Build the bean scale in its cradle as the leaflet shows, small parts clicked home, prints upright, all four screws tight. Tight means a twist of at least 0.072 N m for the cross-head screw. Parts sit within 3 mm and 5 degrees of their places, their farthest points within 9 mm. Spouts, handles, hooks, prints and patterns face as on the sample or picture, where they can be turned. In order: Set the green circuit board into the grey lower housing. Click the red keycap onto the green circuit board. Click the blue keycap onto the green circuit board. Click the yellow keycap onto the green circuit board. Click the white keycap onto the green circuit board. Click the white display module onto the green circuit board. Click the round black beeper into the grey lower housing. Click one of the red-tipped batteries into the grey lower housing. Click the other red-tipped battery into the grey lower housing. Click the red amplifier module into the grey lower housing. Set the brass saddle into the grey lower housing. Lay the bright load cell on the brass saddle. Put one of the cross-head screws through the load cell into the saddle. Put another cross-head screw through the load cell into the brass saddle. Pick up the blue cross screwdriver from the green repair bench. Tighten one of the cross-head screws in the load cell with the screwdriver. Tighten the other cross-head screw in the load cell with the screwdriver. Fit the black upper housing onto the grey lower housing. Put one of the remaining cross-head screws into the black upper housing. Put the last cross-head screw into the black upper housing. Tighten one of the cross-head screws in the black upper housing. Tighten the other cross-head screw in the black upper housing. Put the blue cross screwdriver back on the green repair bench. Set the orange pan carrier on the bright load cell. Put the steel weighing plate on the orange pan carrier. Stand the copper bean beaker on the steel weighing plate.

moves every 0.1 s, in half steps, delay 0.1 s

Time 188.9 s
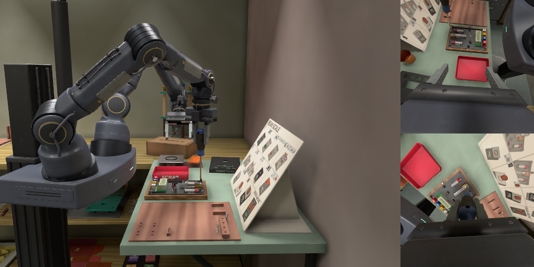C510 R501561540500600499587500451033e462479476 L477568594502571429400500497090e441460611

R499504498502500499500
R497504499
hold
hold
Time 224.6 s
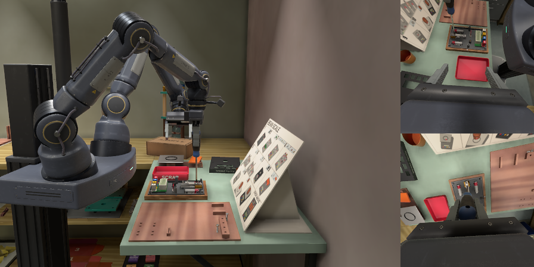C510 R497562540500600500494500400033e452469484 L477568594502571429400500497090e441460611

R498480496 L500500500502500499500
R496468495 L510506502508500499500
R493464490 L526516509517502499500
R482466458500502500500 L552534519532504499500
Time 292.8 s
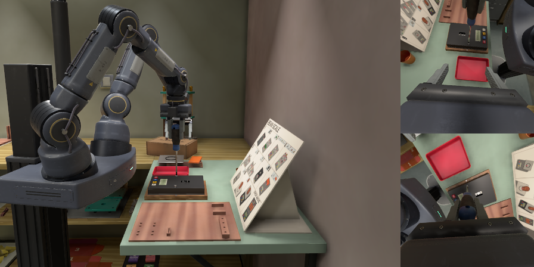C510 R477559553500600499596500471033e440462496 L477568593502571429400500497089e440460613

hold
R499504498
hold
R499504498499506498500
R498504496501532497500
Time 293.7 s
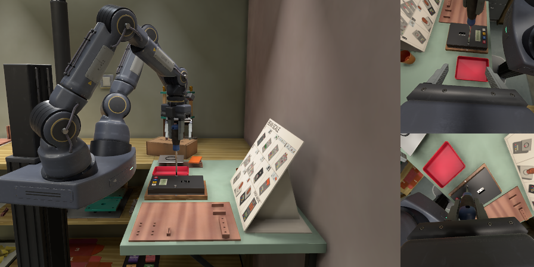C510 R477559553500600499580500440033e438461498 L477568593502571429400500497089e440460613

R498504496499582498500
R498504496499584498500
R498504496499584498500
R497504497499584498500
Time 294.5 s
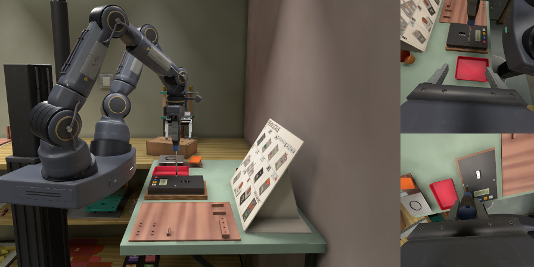C510 R477559553500600500483500401033e430460506 L477568593502571429400500497089e440460613

R498504496499530498500
R498504496499528498500
R497498499500500500500
R497498499500488500500
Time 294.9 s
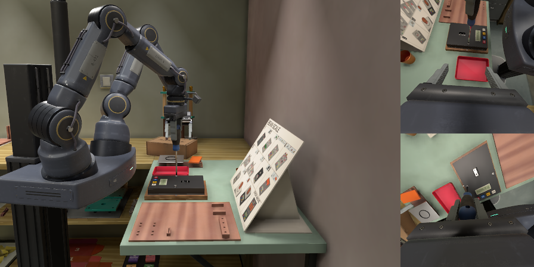C510 R477559553500600500463500407033e429460507 L477568593502571429400500497089e440460613

hold
hold
hold
R499502498500514500500
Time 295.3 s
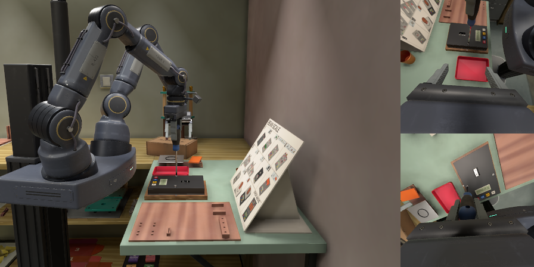C510 R477559553500600500468500405033e429460507 L477568593502571429400500497089e440460613

R499504498500526500500
R499504498500522500500
R497504499
hold
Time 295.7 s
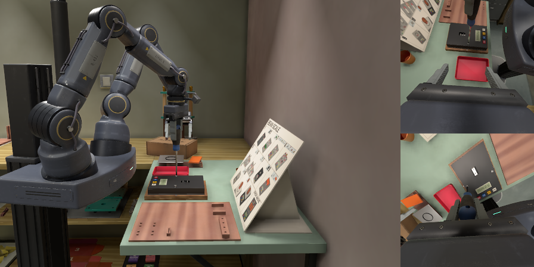C510 R477559553499600500457500410033e428460508 L477568593502571429400500497089e440460613

hold
R499504498502492499500
R499502498502484499500
R497492499
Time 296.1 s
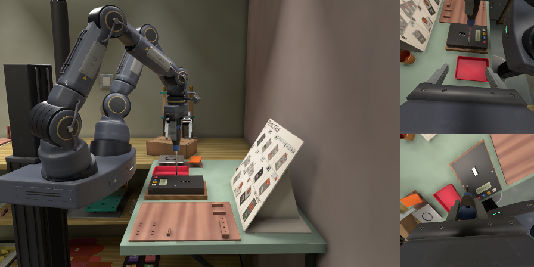C510 R477559553499600500461500408033e428460508 L477568593502571429400500497089e440460613

R497482499500494500500
R498480496500488500500
R499488492500476500500
R498494486502454499500
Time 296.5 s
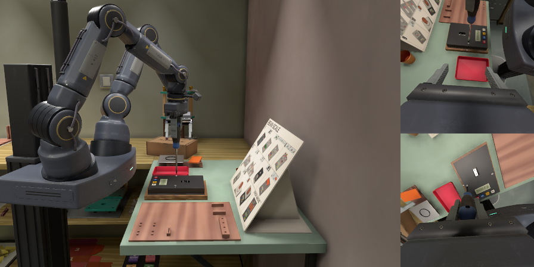C510 R477557553499600500469500405033e428459506 L477568593502571429400500497089e440460613

R498494479502432499500
R498494475502410499500
R499494472500396500500
R500494470499388498500
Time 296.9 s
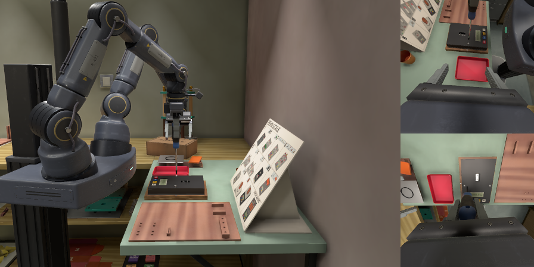C510 R477556549499600501520501402033e431458500 L477567593502571429400500497089e440460613

R501494471499388498500
R499494472500388500500
R497496473500388500500
R499496472500386500500
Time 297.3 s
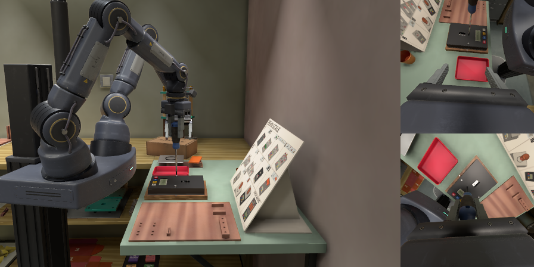C510 R478555543500600500584500446033e435458491 L477568593502571429400500497089e440460613

R500496474500386500500
R499496472500386500500
R500498474502388499500
R499498472502386499500
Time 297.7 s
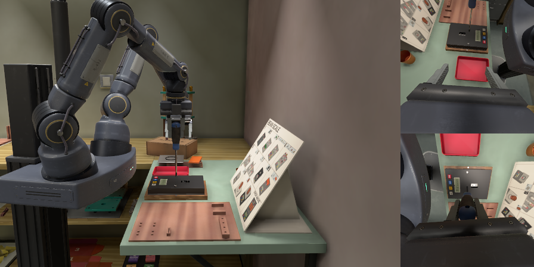C510 R478555538500600500597500523032e439459482 L477568593502571429400500497089e440460613

R500500474500386500500
R500500474499386498500
R498502475500388500500
R497500473502390499500
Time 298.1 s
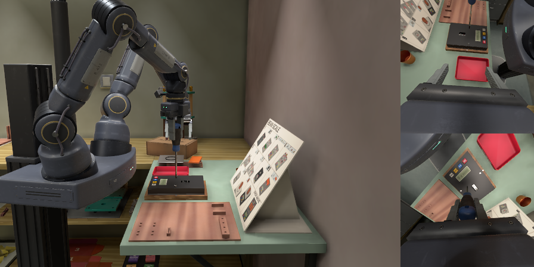C510 R478555534500600500558500581032e442462473 L477568593502571429400500497089e440460613

R497502473502388499500e511512465
R497502473499386498500
R498504475499388498500
R499504477500400500500
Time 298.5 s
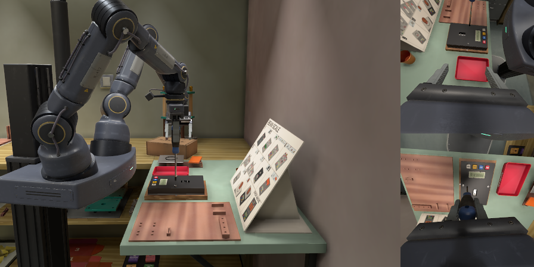C510 R478555528500600500473500596032e445464465 L477567593502571429400500497089e440460613

R498502479500416500500
R498500486500440500500
R496500491500462500500
R496500495500482500500
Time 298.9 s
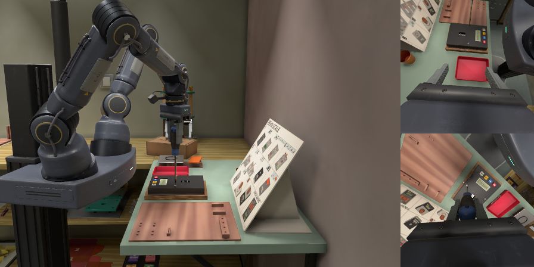C510 R478556525500600500430500571032e447467459 L477568593502571429400500497089e440460613

hold
hold
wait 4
R499504498
R497508499
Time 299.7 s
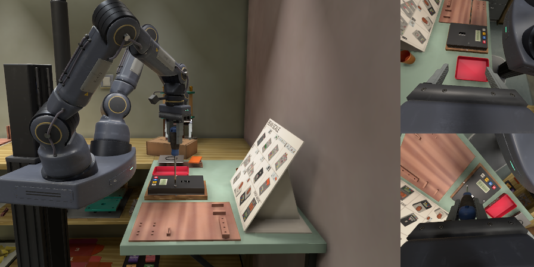C510 R478556524500600500425500566032e447467459 L477568593502571429400500497089e440460613

R497510499
R497508499
R499506498
R497506499502508499500
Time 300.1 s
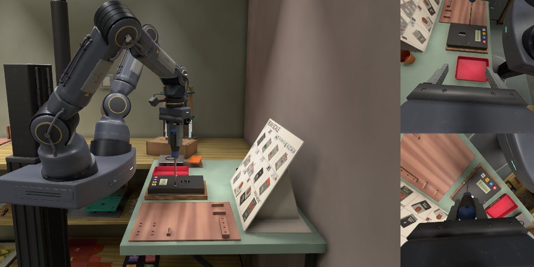C510 R478558524500600500425500566032e448468459 L477568593502571429400500497089e440460613

R497506499502546499500
R497506499502590499500
R497506499502614499500
R497506499502618499500
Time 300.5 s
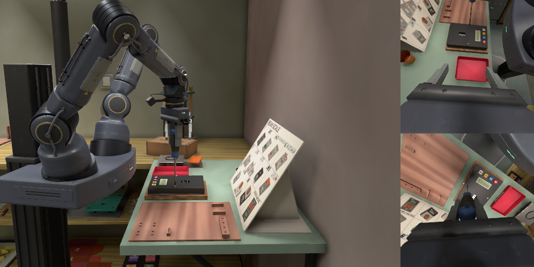C510 R478558524500600500448500586032e446466461 L477568593502571429400500497089e440460613

R498506501502620499500
R498506501502620499500
R498506501502620499500
R500508500502620499500
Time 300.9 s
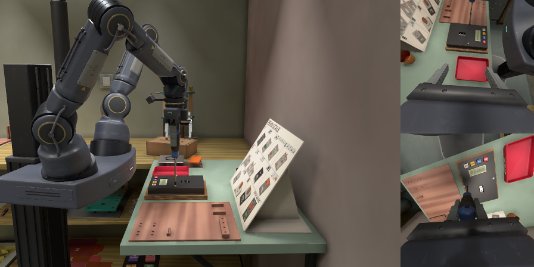C510 R478558524501600499528500596032e442462466 L477568593502571429400500497089e440460613

R500506500502620499500
R498506501502622499500
R497506499501620497500
R497508499501618497500
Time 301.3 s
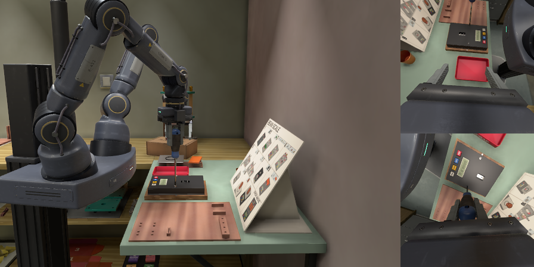C510 R478558524500600499590501543032e438459471 L477568593502571429400500497089e440460613

R499508498504618498500
R499506498502622499500
R500506500501620497500
R500508500501618497500
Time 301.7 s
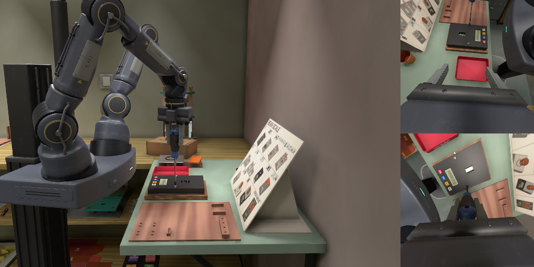C510 R478558524499600499592500461032e434457476 L477568593502571429400500497089e440460613

R499508498501622497500
R499508498501620497500e478492536
R499508498501620497500
R499508498501618497500
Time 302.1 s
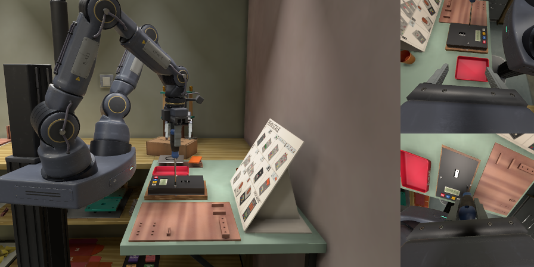C510 R478558524499600499543500410032e430455482 L477568593502571429400500497089e440460613

R499508498501618497500
R497506499499622498500
R497506499499618498500
R497506497501618497500
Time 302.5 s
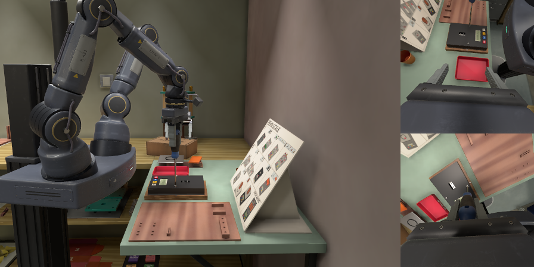C510 R478559524499600500452499412032e426454489 L477568593502571429400500497089e440460613

R497506497502618499500
R497506499502618499500
R497506499500620500500
R497506499500620500500
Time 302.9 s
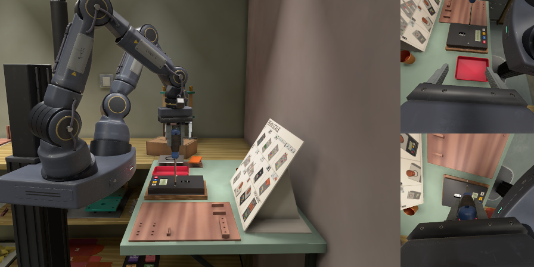C510 R478559524499600500403500476032e422453496 L477568593502571429400500497089e440460613

R497506499500618500500
R497504499500612500500
R496496500499572498500
R496490500501522497500
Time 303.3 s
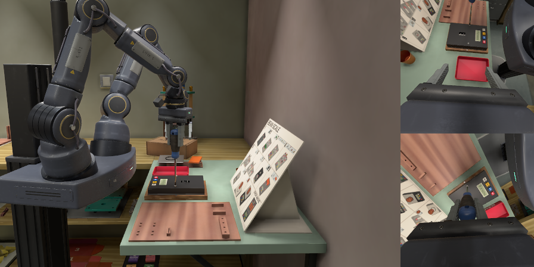C510 R478559524499600500417499556032e417455505 L477568593502571429400500497089e440460613

R497488499502460499500
R498492496500412500500
R499498498500386500500
R497500499500382500500
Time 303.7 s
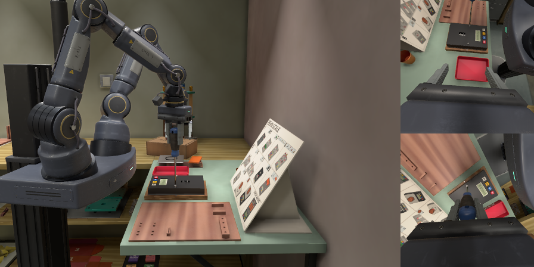C510 R478557524500600500408500539032e417454502 L477567593502571429400500497089e440460613

R497498499500382500500
R499498498500384500500
R499498498500382500500
R499498498500382500500
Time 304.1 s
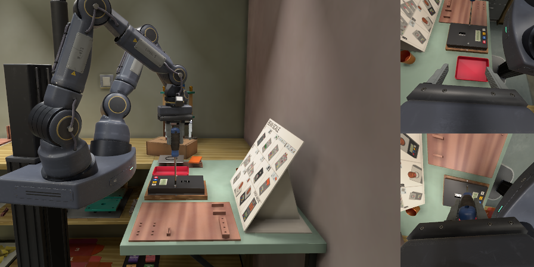C510 R478557524500600500409500459032e422453494 L477567593502571429400500497089e440460613

R497498499500382500500
R497498499500384500500
R497498499500382500500e517504475
R497500499500382500500
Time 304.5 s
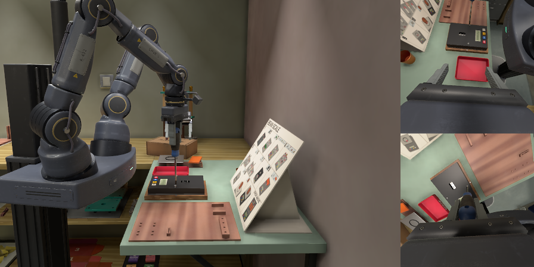C510 R478557524500600500460500408032e426454487 L477567593502571429400500497089e440460613

R497500499500382500500
R497498499500382500500
R497498499500382500500
R497498499500380500500
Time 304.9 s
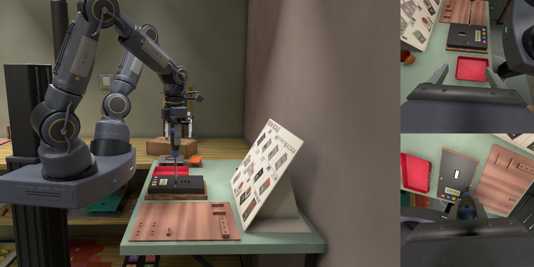C510 R478557524500600500550500414032e430455481 L477568593502571429400500497089e440460613

R497498499500382500500
R497498499500384500500
R497500497500382500500
R497500497500384500500
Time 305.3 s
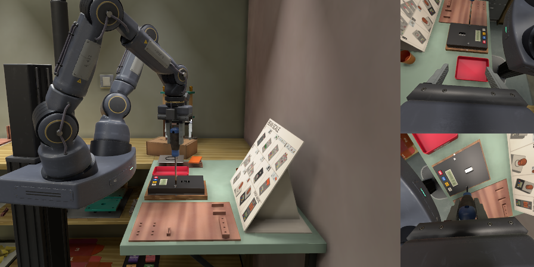C510 R478557525500600500598500481032e434456475 L477568593502571429400500497089e440460613

R497498499500384500500
R497498499500382500500
R497498499500382500500
R497500497502382499500
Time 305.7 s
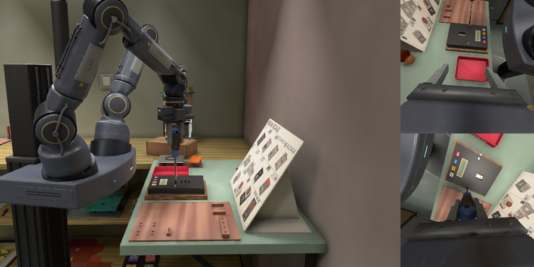C510 R478557525500600500581500559032e438459470 L477568593502571429400500497089e440460613

R497500497502382499500
R497500497500380500500e517514479
R497498499499384498500
R497498499500382500500
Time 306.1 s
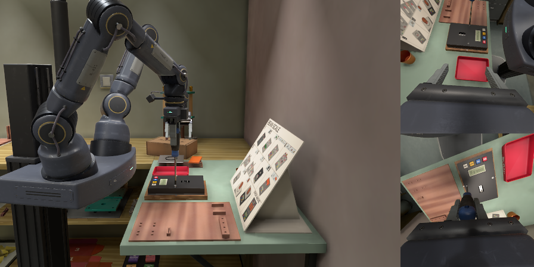C510 R478557524500600500509500600032e442462465 L477567593502571429400500497089e440460613

R497498497500384500500
R499498498500390500500
R497502499500428500500
R497506499
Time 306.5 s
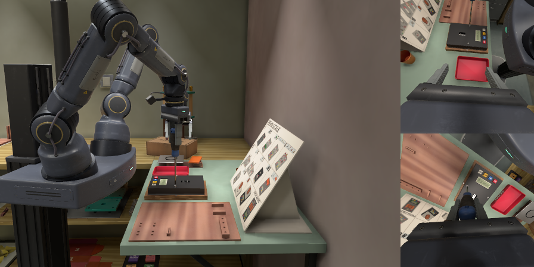C510 R478557524500600500434500575032e446466460 L477568593502571429400500497089e440460613

R497510499
R497510499502500499500
R497506499
hold
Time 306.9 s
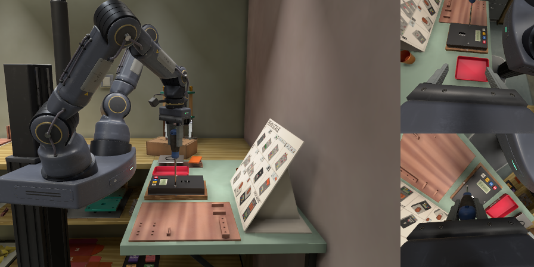C510 R478559524500600500425500566032e448467460 L477567593502571429400500497089e440460613

hold
R497506499500546500500
R497506499500594500500
R497506499500618500500
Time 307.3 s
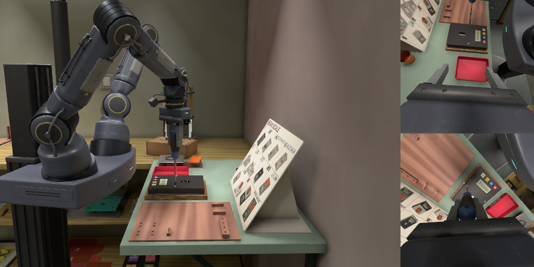C510 R478559524500600500426500567032e447467460 L477568593502571429400500497089e440460613

R497506499502622499500
R497506499502620499500
R498506501502620499500
R498506501502622499500
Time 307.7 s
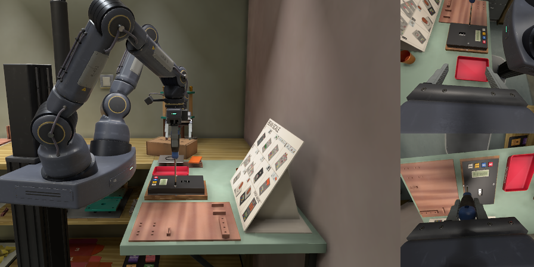C510 R478559524501600500507500600032e443463465 L477568593502571429400500497089e440460613

R498506501502620499500
R500506500502620499500
R500506500502620499500
R500506500502618499500
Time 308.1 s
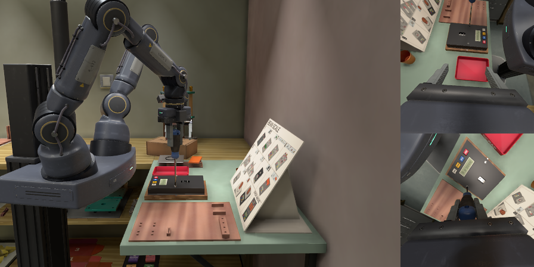C510 R478559524500600499573500569032e439459471 L477568593502571429400500497089e440460613

R497506499501620497500
R497506499501622497500
R499506498501622497500
R499506498502620499500
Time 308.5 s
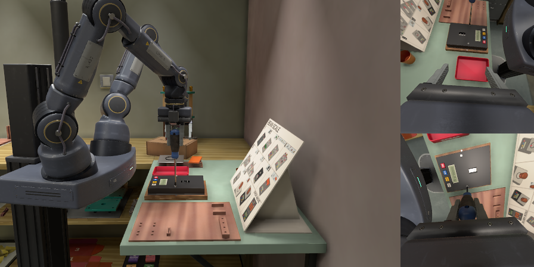C510 R478559524500600499598500482032e435457476 L477568593502571429400500497089e440460613

R499506498501620497500
R499506498501620497500
R499506498501618497500e477492536
R499506498501622497500
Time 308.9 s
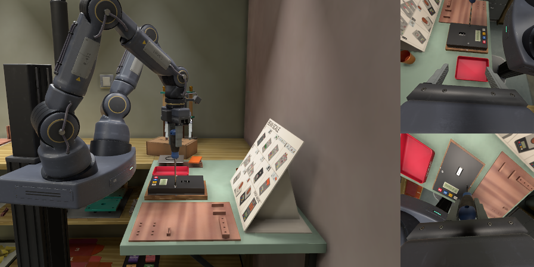C510 R478559524499600499553500415032e431455481 L477568593502571429400500497089e440460613

R497506499499620498500
R499506498499620498500
R499506498501622497500
R498506496501620497500
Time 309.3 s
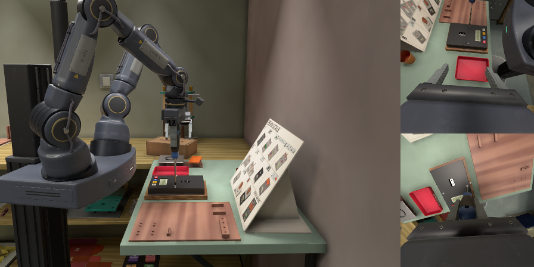C510 R478559524499600500482499402032e427454489 L477568593502571429400500497089e440460613

R497506497501620497500
R497506499500618500500
R497506499500618500500
R497506499500620500500
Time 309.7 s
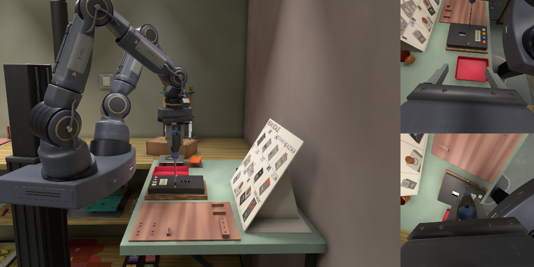C510 R478559524499600500410499457032e422454495 L477568593502571429400500497089e440460613

R497506497499622498500
R497506499499622498500
R497504499500614500500
R497496499500574500500
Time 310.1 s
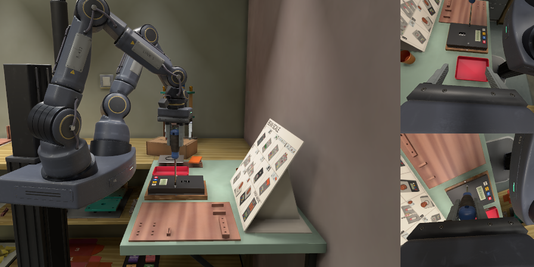C510 R478559524500600500407500538032e418455504 L477568593502571429400500497089e440460613

R497490499502524499500
R497488497502460499500
R497492497500412500500
R497496499499386498500
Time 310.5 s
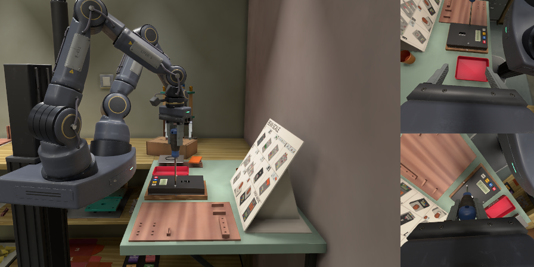C510 R478558524500600501417499556032e416455506 L477568593502571429400500497089e440460613

R499498498502384499500
R499500498500382500500
R499498498500382500500
R497498499500382500500
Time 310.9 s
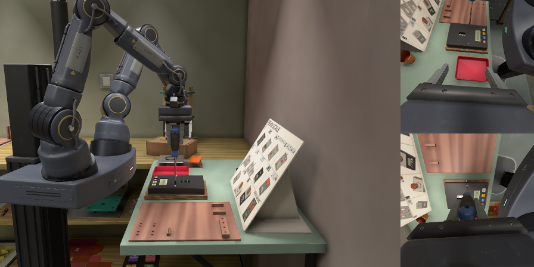C510 R478557524500600500402500478032e421453497 L477567593502571429400500497089e440460613

R497498499500384500500
R497500499500382500500
R497498499500384500500
R499498498500384500500
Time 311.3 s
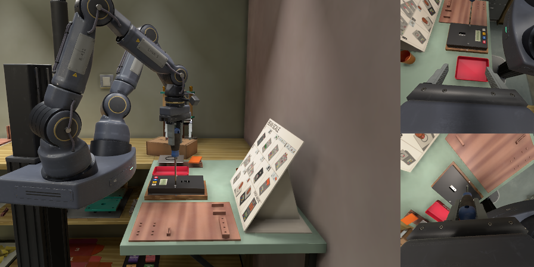C510 R478558524500600500452500413032e425453489 L477567593502571429400500497089e440460613

R499498498500380500500e517504475
R497500499500382500500
R497498499500382500500
R497498497500380500500
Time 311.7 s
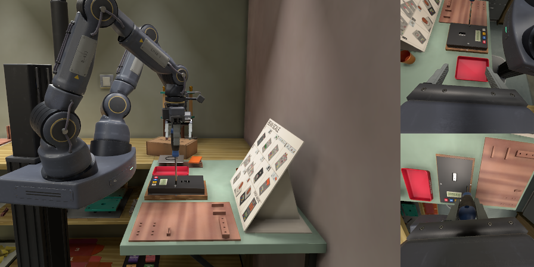C510 R479557524500600499521500402032e429454484 L477567593502571429400500497089e440460613

R497498499500382500500
R497500499500382500500
R497500499500384500500
R497498499500382500500
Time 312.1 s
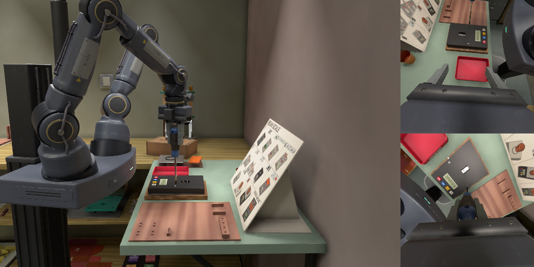C510 R478557524500600499587500451032e433456478 L477568593502571429400500497089e440460613

R497498499500382500500
R497498499500380500500
R497500497502384499500
R497500497502384499500
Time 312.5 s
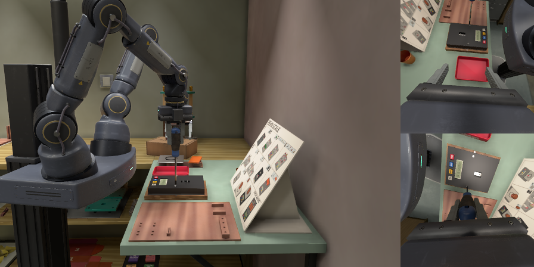C510 R478557525500600500591500542032e437458472 L477568593502571429400500497089e440460613

R497500497500382500500
R497498499500380500500
R497498499500382500500e517514479
R497498497500380500500
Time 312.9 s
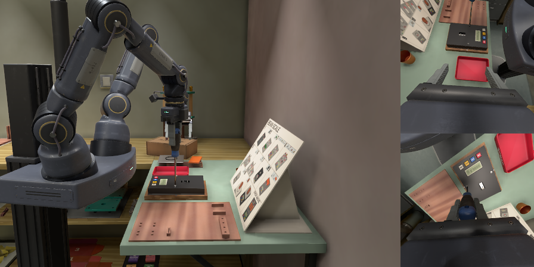C510 R478558524500600500531500595032e441461466 L477568593502571429400500497089e440460613

R497498499499382498500
R499498498502382499500
R499500498502388499500
R497504497500430500500
